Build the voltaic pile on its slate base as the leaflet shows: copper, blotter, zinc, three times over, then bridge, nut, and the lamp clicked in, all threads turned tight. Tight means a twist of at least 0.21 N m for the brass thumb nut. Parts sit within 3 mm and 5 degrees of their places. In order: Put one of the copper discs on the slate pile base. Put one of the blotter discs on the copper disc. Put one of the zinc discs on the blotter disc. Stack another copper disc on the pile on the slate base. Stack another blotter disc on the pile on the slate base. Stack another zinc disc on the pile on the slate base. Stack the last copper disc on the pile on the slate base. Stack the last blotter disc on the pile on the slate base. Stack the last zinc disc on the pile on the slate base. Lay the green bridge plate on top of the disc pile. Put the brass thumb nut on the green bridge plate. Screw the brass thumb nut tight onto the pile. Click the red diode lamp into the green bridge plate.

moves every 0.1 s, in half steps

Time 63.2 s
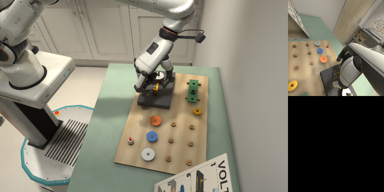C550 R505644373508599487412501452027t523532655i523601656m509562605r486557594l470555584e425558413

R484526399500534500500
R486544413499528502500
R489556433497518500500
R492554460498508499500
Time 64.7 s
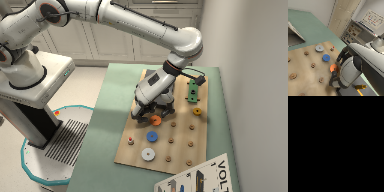C550 R502659355505599485405500470027t523532655i523601656m509562605r486557594l470556584e431570401

R502508501
R506518502
R506524502
R503518500t500505500i500498500
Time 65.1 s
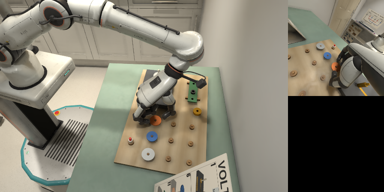C550 R504663355504599485405500470027t523533655i523600656m509562605r486557594l470556584e433573401

R498512499t501507500i501495500
R498504499
Ri501495501
Rt500499499i500499499r500500499
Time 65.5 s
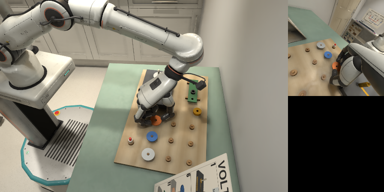C550 R504664355505599485405500470019t524539655i524596657m509562605r486557594l470556584e433574401

Rt500501499i500498499m500500496r500500496l500500497
R497500500l501500496
Rt500503499i500497499m500500495r500500496l501501496
Rm500500495r500500496l501501496
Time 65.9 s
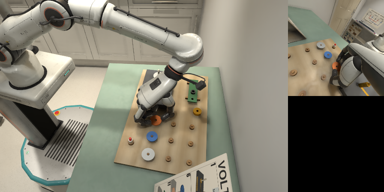C550 R504664355505599485405500470019t524538654i524596656m509562600r486557589l470556580e433573401

Ri500497499r500500496
Rm500500496r500501496l500501497
Rm500500496r500501496l500501497
R497496500t500501500i500498500m500501497r499502498
